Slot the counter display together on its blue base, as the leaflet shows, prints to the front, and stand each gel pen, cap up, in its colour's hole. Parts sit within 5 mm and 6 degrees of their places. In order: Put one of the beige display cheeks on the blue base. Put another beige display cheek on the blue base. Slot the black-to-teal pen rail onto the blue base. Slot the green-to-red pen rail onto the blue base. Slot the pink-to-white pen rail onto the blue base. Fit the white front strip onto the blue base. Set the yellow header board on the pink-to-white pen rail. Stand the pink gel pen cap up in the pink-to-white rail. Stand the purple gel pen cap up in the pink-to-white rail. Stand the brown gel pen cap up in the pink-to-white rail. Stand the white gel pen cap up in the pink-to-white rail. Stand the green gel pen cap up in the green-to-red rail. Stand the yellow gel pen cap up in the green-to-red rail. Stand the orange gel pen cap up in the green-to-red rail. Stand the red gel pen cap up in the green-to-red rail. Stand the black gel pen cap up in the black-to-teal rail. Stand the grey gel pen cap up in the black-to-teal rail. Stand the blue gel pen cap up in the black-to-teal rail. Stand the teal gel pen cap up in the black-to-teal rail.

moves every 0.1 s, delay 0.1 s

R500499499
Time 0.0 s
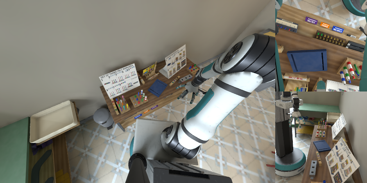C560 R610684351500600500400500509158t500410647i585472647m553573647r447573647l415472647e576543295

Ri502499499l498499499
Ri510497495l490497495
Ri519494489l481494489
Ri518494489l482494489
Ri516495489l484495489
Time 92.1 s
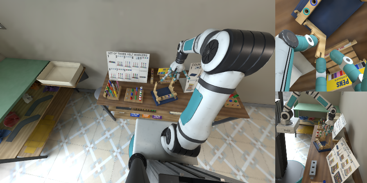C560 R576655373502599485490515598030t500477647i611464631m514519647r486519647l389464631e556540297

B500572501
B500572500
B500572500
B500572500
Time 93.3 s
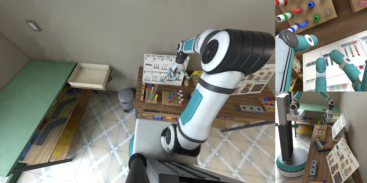C560 R576655373502599485490515598030t500477647i611464631m514519647r486519647l389464631e556540296

B500555500
B500552500
B500549500
B500546500
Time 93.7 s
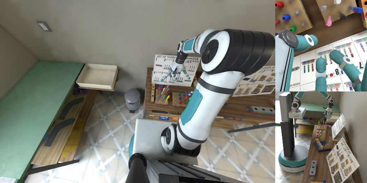C560 R577654373502599485490515598030t500477647i611464631m514519647r486519647l389464631e560540296

B500542500
B500538500
B500534500
B500530500
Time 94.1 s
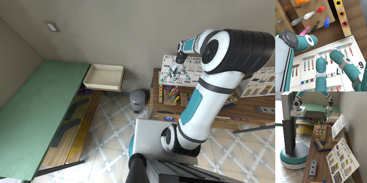C560 R577654373502599485490515598030t500477647i611464631m514519647r486519647l389464631e560540296

B500526500
B500522500
B500517500
B500512500
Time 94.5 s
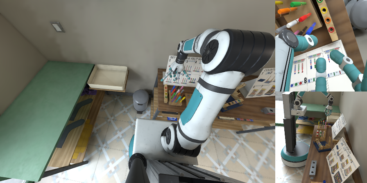C560 R577654373502599485490515598030t500477647i611464631m514519647r486519647l389464631e560540296

B500507500
hold
hold
hold
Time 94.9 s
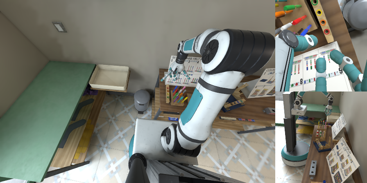C560 R577654373502599485490515598030t500477647i611464631m514519647r486519647l389464631e560540296

hold
hold
R500502497499494499500t500497500m501502500r499502500
R500506494498487498500
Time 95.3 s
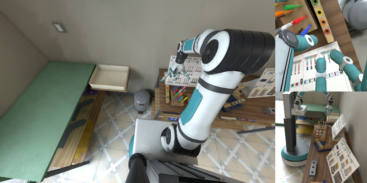C560 R576655373502599485490515598030t500477647i611464631m514519647r486519647l389464631e560540296

R499510490497478497500
R498513488496470496500m501501500
R497515487495466496500
R497516486495466495500
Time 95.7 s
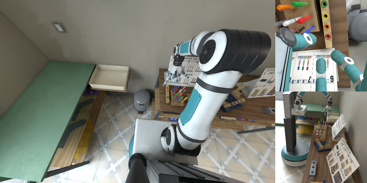C560 R576659369511598482461521590035t500474647i611464631m515520647r485521647l389464631e558540297

R498516485495466495500
R498516486495466495500
R498520486495466495500
R498526486496467496500
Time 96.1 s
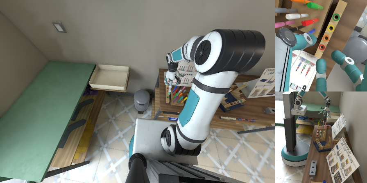C560 R576665364525595484427530561035t500474647i611464631m515521647r485521647l389464631e554540296

R498534488496472496500
R499541490497478497500
R499542493498486498500
R500538496500494499500
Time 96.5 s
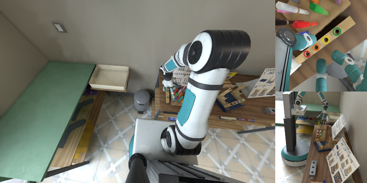C560 R575681359538592493409538517035t500474647i611464631m515521647r485521647l389464631e552543301

R501528498
R501517499
R501507499
hold
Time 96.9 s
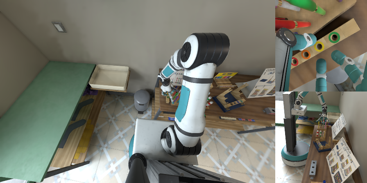C560 R575694358539592495409539512035t500474647i611464631m515521647r485521647l389464631e551549310

hold
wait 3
R501499500
hold
hold
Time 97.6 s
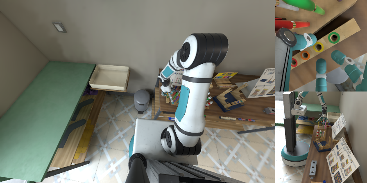C560 R575695359539592495409539512035t500474647i611464631m515521647r485521647l389464631e551549310

hold
R501500498
R501500496500500501500
R501501495
R500503497
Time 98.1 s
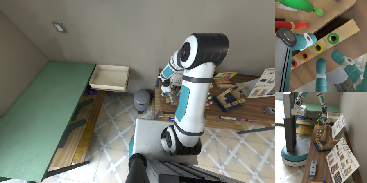C560 R575695358538592495409539512035t500474647i611464631m515521647r485521647l389464631e551549310

R500505499
R501505499
R501505499
R501505499
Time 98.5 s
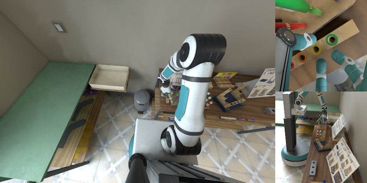C560 R575697357538592495409539512035t500474647i611464631m515521647r485521647l389464631e551550311

R501505499
R501505499
R500505499
R500505499
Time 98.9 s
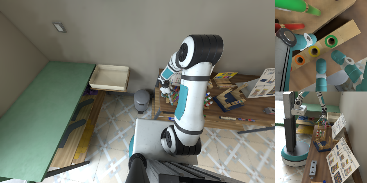C560 R575700357538592495409539512035t500474647i611464631m515521647r485521647l389464631e551551313

R501505499
R501505499
R501505499
R500504499
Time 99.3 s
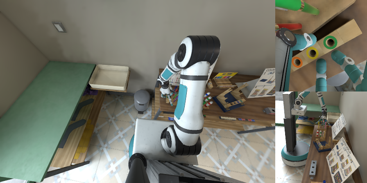C560 R575703357538592495409539512035t500474647i611464631m515521647r485521647l389464631e551553315

R501504499
R501505499
R501505499
R500505499
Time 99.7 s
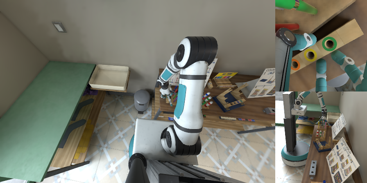C560 R575705357538592495409539512035t500474647i611464631m515521647r485521647l389464631e551555317

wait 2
R501499499t500501500
hold
Rt500502500i501499498m499499500r502498500l498499498
Rt500505500m497496500r504495500
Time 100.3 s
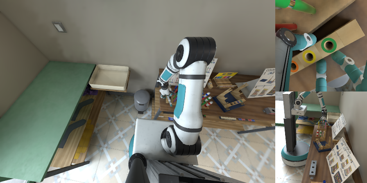C560 R575706357538592495409539512035t500474647i611464631m515521647r485521647l389464631e551556318

Rt500503500m495493500
Rt500499500m497496500r504495499
Rt500502499m500499499r501497499
Rt500512494i503499498m497495496r504493495l501500500
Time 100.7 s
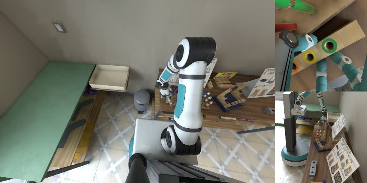C560 R575706357538592495409539512028t500476647i609464633m512517647r488517647l388464630e551556318

Rt500522489i500501500m493489492r508487492l503501503
Rt500525485i496501503m490484489r511482488l506502505
Rt500521487i494502505l506502505
Rt500519488i494502505m492483490r508481488l506502505
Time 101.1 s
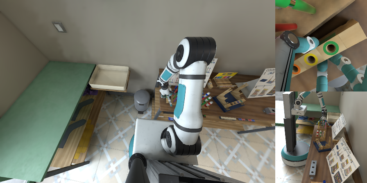C560 R575706357538592495409539512023t500481645i609465633m510517645r490517646l392465633e551556318

Ri494502505m493483490l506502505
Ri494502504
hold
R501499499m494483490r506480488
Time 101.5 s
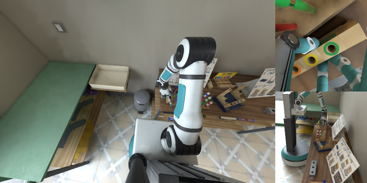C560 R575706357538592495408539512021t500481645i601467639m509516645r492516646l399467639e551556318

R501495499i496501502
R501488499i495502503m495482490
R501477499
R501466499t500519489i495501502r505480489
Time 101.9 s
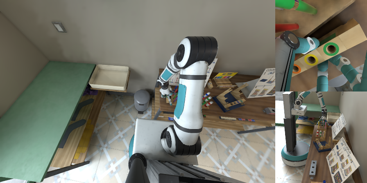C560 R575704357538592495409539512021t500481645i596469642m509516645r492516646l400467640e551554316

R500456500
R500449500
R501446499499500500500i498501501m496482490r504480489
R501445499
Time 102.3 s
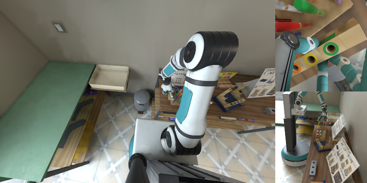C560 R574686357538592495408538512020t500481645i591470644m509516645r492516646l400467640e551544303

R501445500
R501447500t500520488r502480490
R501454500
R501463500
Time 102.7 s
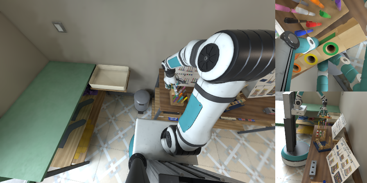C560 R575662358538592495408538512020t500481645i590471645m509515645r492515645l400467640e552535286

R501474500t500521487m497482490r502480489
R501484499
R501493499
Rt500520488m498482491r501479490
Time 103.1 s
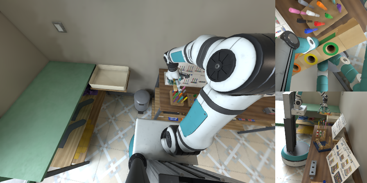C560 R574650358538592495408539512020t500481645i590471645m509515645r492515646l400467640e552533278

hold
hold
hold
Rm499482491r500479489 B500496500
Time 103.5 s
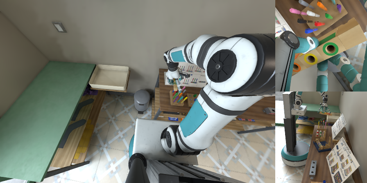C560 R575650358538592494409539512020t500481645i590471645m509515645r492515646l400467640e552533278

B500489500
B500480500
B500472500
B500465500
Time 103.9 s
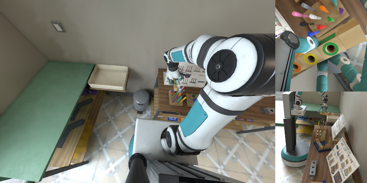C560 R575650358538592494409539512020t500481645i590471645m509515645r492515646l400467640e553533278

Rm500482492r499479490 B500458499
B500452499
B500446500
B500441500
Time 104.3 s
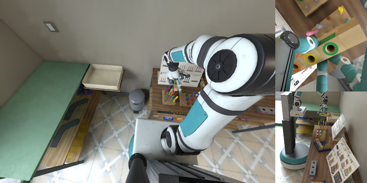C560 R575650358538592494409539512020t500480645i590471645m509515645r492515646l400467640e552533278

B500437499
Rm501482492r498479490 B500434499
B500432499
B500430499
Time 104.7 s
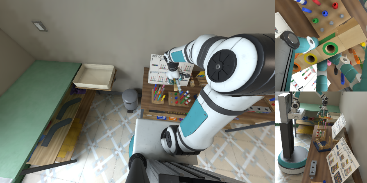C560 R575650358538592494409539512020t500480646i590471645m509515645r491515646l400467640e552533278

B500430499
B500431500
Rm502482492r498479490 B500432500
B500434499
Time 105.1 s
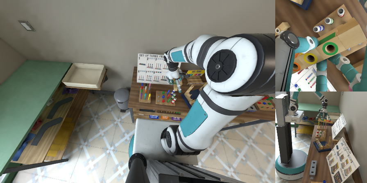C560 R574650358538592494409539512020t500480646i590471645m510515645r491514646l400467640e552533278

B500438499
B500442499
B500447500
B500453500
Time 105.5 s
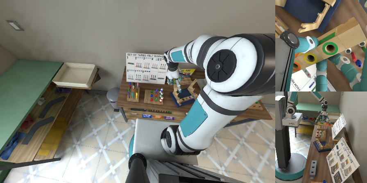C560 R574650358538592494408539512020t500480646i590471645m510514645r491514646l400467640e551533278

B500460500
B500467499
Rm503483492r497480490 B500475499
B500482500
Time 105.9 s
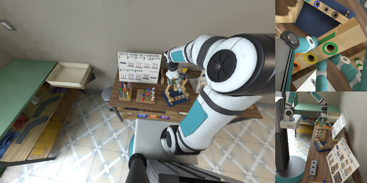C560 R574650358538592494408538512020t500480646i590471645m510514645r490514646l400467640e551533278

B500490500
hold
hold
hold
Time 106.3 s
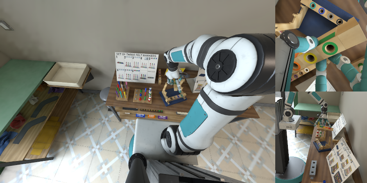C560 R574650358538592494408538512021t500480646i590471645m510514645r490514646l400467640e551533278

hold
hold
R503500499501507501500
R505501499503514503500
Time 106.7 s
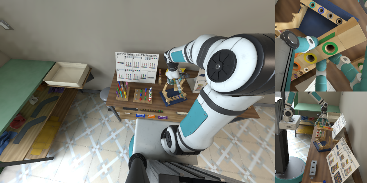C560 R575650358538592494409539512021t500480646i590471645m511514645r490514646l400467640e552533278

R507502499505523505500
R509503498506530507500
R510505498506533507500
R511505499506534507500
